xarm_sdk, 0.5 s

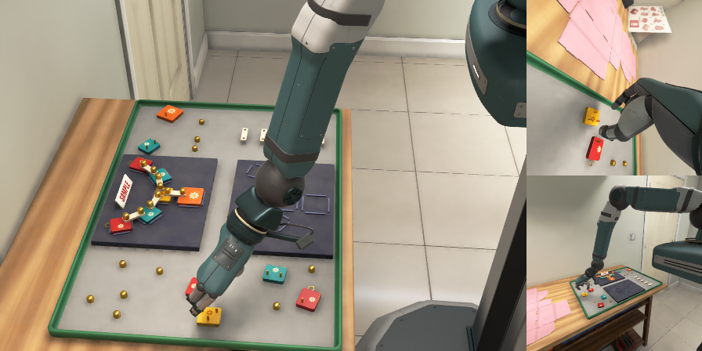R 558 344 63, 35 -18 -92, 46 89 0, 25, tips 15 19 124, 15 75 125, 6 43 74. Base. Camera 392 1045 945, 8 -75 -66, -100 -10 -1
arm.set_servo_cartesian([558.1, 344.0, 63.1, 179.8, 23.1, 152.7])
arm.set_gripper_position(221)
arm.move_thumb(15.0, 19.1, 124.4)
arm.move_index(15.2, 74.7, 125.4)
arm.move_middle(6.3, 43.4, 74.5)
base.move(0.0, 0.0, 0.0)

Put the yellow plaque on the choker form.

arm.set_servo_cartesian([557.0, 345.7, 46.4, 179.7, 23.8, 153.6])
arm.set_gripper_position(219)
arm.move_thumb(15.4, 19.1, 124.4)
arm.move_index(14.8, 74.9, 125.3)
arm.move_middle(6.3, 43.4, 74.1)
